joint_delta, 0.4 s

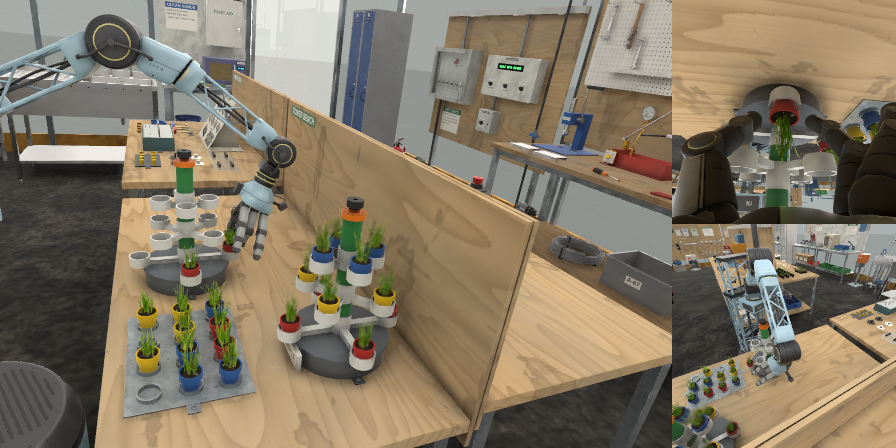R joints 30 56 -2 71 -3 79 81, 656 -391 872, -41 16 -90, -36 -93 0, 59, tips 0 -43 176, 30 123 158, 0 40 178, -30 123 158. Torso joints 476. Camera -15 -1368 1408, 69 62 -37, 69 -72 10

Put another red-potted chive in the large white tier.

R509478502441475564442501t500500500i500502499r500501499
